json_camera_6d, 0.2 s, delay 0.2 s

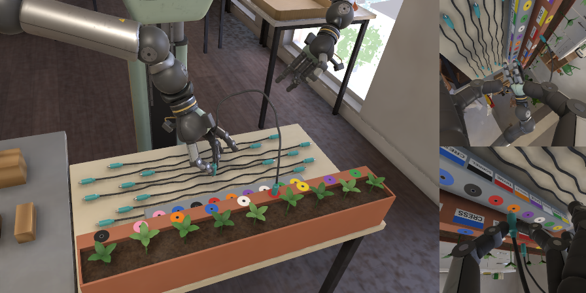R -19 44 838, 38 84 38, 48 -53 70, 6, tips 0 -13 144, 23 78 145, 0 11 146, -23 78 145. L 225 -175 958, -50 85 -15, 37 5 -93, 24, tips 0 22 129, 23 -99 132, 0 -20 131, -23 -100 132. Base. Camera 711, 7 -76 -64
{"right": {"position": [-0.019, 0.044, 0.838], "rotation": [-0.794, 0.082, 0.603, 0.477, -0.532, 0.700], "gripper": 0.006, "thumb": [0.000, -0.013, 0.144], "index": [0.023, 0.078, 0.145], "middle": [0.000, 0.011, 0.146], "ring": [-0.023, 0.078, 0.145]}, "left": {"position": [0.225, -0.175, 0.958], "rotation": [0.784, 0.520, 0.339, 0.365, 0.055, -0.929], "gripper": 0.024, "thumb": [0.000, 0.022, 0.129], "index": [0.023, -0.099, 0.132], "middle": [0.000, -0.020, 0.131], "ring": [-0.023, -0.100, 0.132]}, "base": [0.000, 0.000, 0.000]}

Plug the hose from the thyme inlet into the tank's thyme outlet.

{"right": {"position": [-0.007, 0.085, 0.829], "rotation": [-0.793, 0.083, 0.603, 0.478, -0.528, 0.702], "gripper": 0.000, "thumb": [0.000, 0.014, 0.129], "index": [0.023, 0.078, 0.145], "middle": [0.000, -0.031, 0.116], "ring": [-0.023, 0.078, 0.145]}, "left": {"position": [0.226, -0.175, 0.958], "rotation": [0.784, 0.520, 0.339, 0.365, 0.055, -0.929], "gripper": 0.024, "thumb": [0.000, 0.022, 0.128], "index": [0.023, -0.102, 0.130], "middle": [0.000, -0.020, 0.131], "ring": [-0.023, -0.104, 0.129]}, "base": [0.000, 0.000, 0.000]}
